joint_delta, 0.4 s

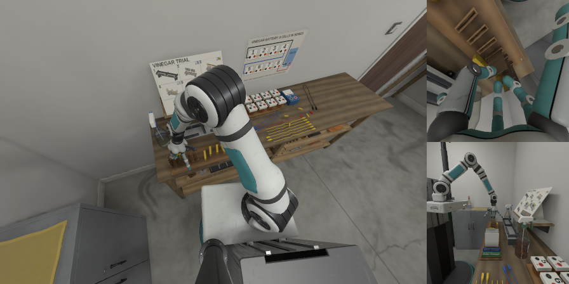R joints -41 36 113 17 29 -78, 416 355 117, -4 15 -99, -24 96 15, 20, tips 0 -18 146, 113 -36 129, 10 14 147, -11 14 147, -112 -36 130. Torso joints 788. Base. Head -5 58. Camera 10 183 891, 52 -5 -85, -9 -100 0

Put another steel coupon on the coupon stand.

R500531493513479481500t500499500i500500500m500500500r500500499l497500497
